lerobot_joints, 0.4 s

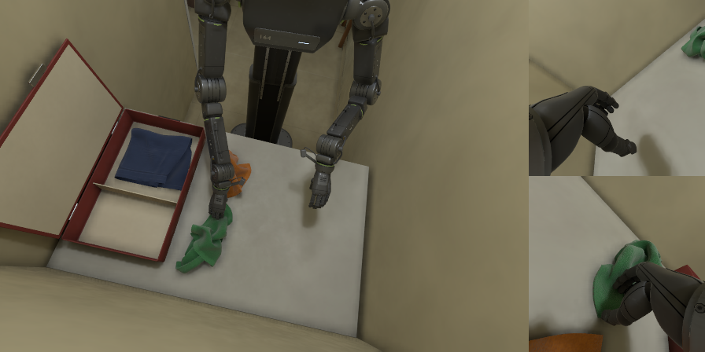R joints 20 6 -27 49 -9 -32 39, 545 -157 14, 1 0 -100, 100 -8 1, 39, tips 13 13 105, 18 65 105, 3 65 105, -10 66 102, -23 67 92. L joints 4 25 -27 106 -3 -56 37, 505 171 192, 21 -1 -98, -98 3 -21, 62, tips 13 -2 105, 17 -77 105, 3 -76 105, -10 -76 102, -23 -76 91. Torso joints 935. Base. Camera 792 -73 1097, -36 7 -93, -8 99 10
{"right_j1.pos": 20.3, "right_j2.pos": 6.3, "right_j3.pos": -27.2, "right_j4.pos": 48.9, "right_j5.pos": -9.1, "right_j6.pos": -32.5, "right_j7.pos": 39.2, "right_grip.pos": 48, "right_thumb_x.pos": 12.7, "right_thumb_y.pos": 13.4, "right_thumb_z.pos": 104.7, "right_index_x.pos": 17.6, "right_index_y.pos": 64.9, "right_index_z.pos": 105.1, "right_middle_x.pos": 3.4, "right_middle_y.pos": 64.9, "right_middle_z.pos": 104.9, "right_ring_x.pos": -10.2, "right_ring_y.pos": 65.8, "right_ring_z.pos": 101.8, "right_little_x.pos": -23.4, "right_little_y.pos": 67.4, "right_little_z.pos": 91.7, "left_j1.pos": 4.4, "left_j2.pos": 25.2, "left_j3.pos": -27.4, "left_j4.pos": 106.1, "left_j5.pos": -2.5, "left_j6.pos": -55.7, "left_j7.pos": 36.7, "left_grip.pos": 77, "left_thumb_x.pos": 12.9, "left_thumb_y.pos": -1.7, "left_thumb_z.pos": 104.8, "left_index_x.pos": 17.2, "left_index_y.pos": -76.9, "left_index_z.pos": 105.4, "left_middle_x.pos": 3.3, "left_middle_y.pos": -76.2, "left_middle_z.pos": 105.2, "left_ring_x.pos": -10.1, "left_ring_y.pos": -76.3, "left_ring_z.pos": 101.9, "left_little_x.pos": -23.2, "left_little_y.pos": -76.3, "left_little_z.pos": 90.8, "t1.pos": 934.8, "forward.pos": 0.0, "left.pos": 0.0, "turn_left.pos": 0.0}

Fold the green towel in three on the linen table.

{"right_j1.pos": 20.4, "right_j2.pos": 6.2, "right_j3.pos": -27.3, "right_j4.pos": 48.4, "right_j5.pos": -8.8, "right_j6.pos": -32.3, "right_j7.pos": 39.1, "right_grip.pos": 36, "right_thumb_x.pos": 12.6, "right_thumb_y.pos": 18.5, "right_thumb_z.pos": 104.7, "right_index_x.pos": 17.5, "right_index_y.pos": 58.9, "right_index_z.pos": 105.7, "right_middle_x.pos": 3.4, "right_middle_y.pos": 60.0, "right_middle_z.pos": 105.4, "right_ring_x.pos": -10.3, "right_ring_y.pos": 60.8, "right_ring_z.pos": 101.8, "right_little_x.pos": -23.4, "right_little_y.pos": 62.4, "right_little_z.pos": 91.7, "left_j1.pos": 4.5, "left_j2.pos": 25.2, "left_j3.pos": -27.4, "left_j4.pos": 106.1, "left_j5.pos": -2.5, "left_j6.pos": -55.8, "left_j7.pos": 36.7, "left_grip.pos": 78, "left_thumb_x.pos": 13.0, "left_thumb_y.pos": -1.9, "left_thumb_z.pos": 104.8, "left_index_x.pos": 17.2, "left_index_y.pos": -76.7, "left_index_z.pos": 105.4, "left_middle_x.pos": 3.4, "left_middle_y.pos": -76.0, "left_middle_z.pos": 105.1, "left_ring_x.pos": -10.0, "left_ring_y.pos": -76.5, "left_ring_z.pos": 101.9, "left_little_x.pos": -23.2, "left_little_y.pos": -76.4, "left_little_z.pos": 90.8, "t1.pos": 934.4, "forward.pos": 0.0, "left.pos": -0.1, "turn_left.pos": 0.0}
